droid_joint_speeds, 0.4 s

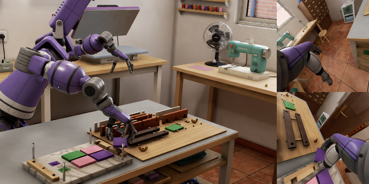R joints 73 108 -60 85 111 -37 -14, 396 -639 72, 0 -5 -100, 98 -20 1, 48, tips 15 14 124, 24 75 126, 7 78 125, -10 43 56. L joints 58 70 -8 131 63 -89 41, 455 302 121, 0 0 -100, -100 0 0, 96, tips 15 12 123, 21 -106 124, 4 -106 125, -13 -107 122. Torso joints 361. Base. Camera 296 -2048 654, 11 96 -27, 99 -10 4

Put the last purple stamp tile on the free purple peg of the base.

[-0.27, 0.62, -0.50, 0.32, -0.12, 0.58, 1.02, 0.66, 0.000, 0.000, 0.000, 0.000, 0.000, 0.000, 0.000, 0.000, 0.000, 0.000, 0.000, 0.000, 0.00, 0.00, 0.00, 0.00, 0.00, 0.00, 0.00, 0.00, 0.000, 0.000, 0.000, 0.000, 0.000, 0.000, 0.000, 0.000, 0.000, 0.000, 0.000, 0.000, 0.000, 0.000, 0.000, 0.000]
